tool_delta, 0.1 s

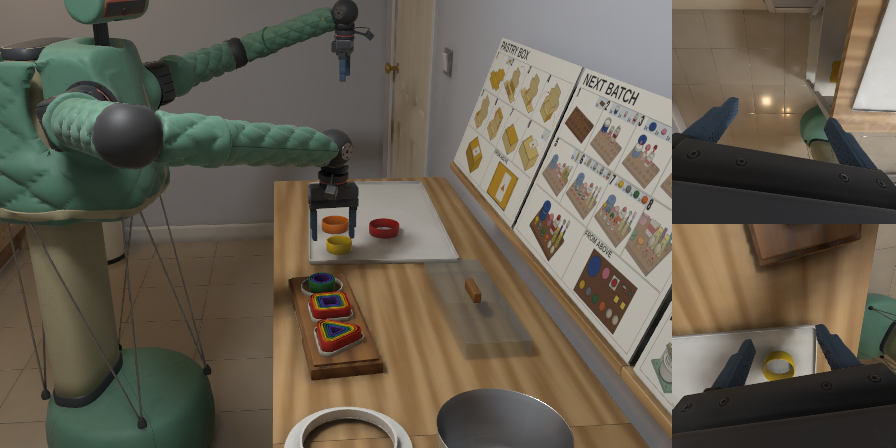R -7 614 1448, 0 100 -1, -98 -1 -18, 78. L 31 390 2331, 0 100 0, -14 0 -99, 110. Base. Camera 704, 0 38 93, 100 0 0

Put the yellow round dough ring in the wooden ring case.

R449483503500500500500 L500500500 B500500500
